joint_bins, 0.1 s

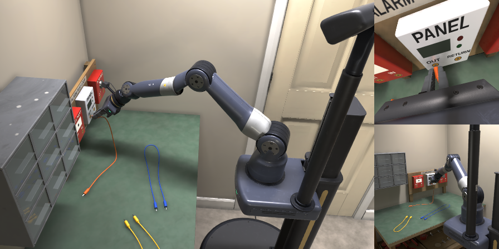R joints 19 62 48 -144 -26 -46, 811 -201 200, 77 0 -64, 1 -100 0, 11. Torso joints 537. Base. Camera 365 985 1065, 2 -80 -60, -100 -6 4

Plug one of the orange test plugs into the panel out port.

128 131 123 125 127 131 1 128 128 128 128
